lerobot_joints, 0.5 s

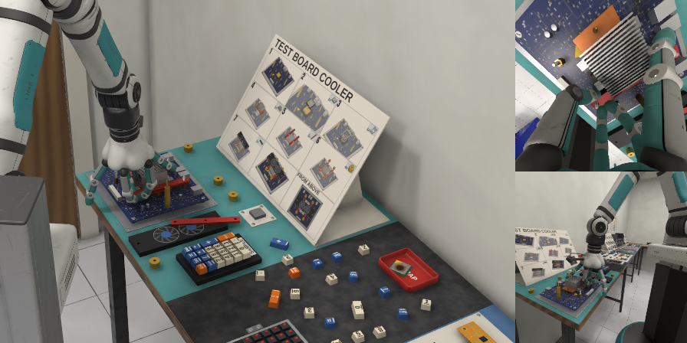R joints 16 30 119 -7 27 139, 511 -144 35, 5 -8 -100, -85 -52 -1, 11, tips 0 -14 146, 104 -33 137, 7 12 145, -7 12 146, -89 -29 145. Torso joints 708. Base. Camera -953 -409 1085, 83 1 -56, 3 -100 4
{"j1.pos": 16.0, "j2.pos": 30.0, "j3.pos": 118.6, "j4.pos": -7.2, "j5.pos": 27.3, "j6.pos": 138.7, "grip.pos": 7, "thumb_x.pos": 0.0, "thumb_y.pos": -14.3, "thumb_z.pos": 145.5, "index_x.pos": 103.9, "index_y.pos": -33.4, "index_z.pos": 137.1, "middle_x.pos": 6.8, "middle_y.pos": 11.5, "middle_z.pos": 145.1, "ring_x.pos": -6.7, "ring_y.pos": 11.6, "ring_z.pos": 145.7, "little_x.pos": -88.8, "little_y.pos": -29.1, "little_z.pos": 144.9, "t1.pos": 708.0, "forward.pos": 0.0, "left.pos": 0.0, "turn_left.pos": 0.0}

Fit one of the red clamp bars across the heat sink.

{"j1.pos": 16.0, "j2.pos": 30.2, "j3.pos": 118.5, "j4.pos": -6.8, "j5.pos": 27.6, "j6.pos": 138.4, "grip.pos": 8, "thumb_x.pos": 0.0, "thumb_y.pos": -15.4, "thumb_z.pos": 145.5, "index_x.pos": 103.2, "index_y.pos": -33.2, "index_z.pos": 137.2, "middle_x.pos": 7.8, "middle_y.pos": 11.6, "middle_z.pos": 145.2, "ring_x.pos": -7.4, "ring_y.pos": 11.8, "ring_z.pos": 145.7, "little_x.pos": -88.9, "little_y.pos": -29.2, "little_z.pos": 144.8, "t1.pos": 707.9, "forward.pos": 0.1, "left.pos": 0.0, "turn_left.pos": 0.0}
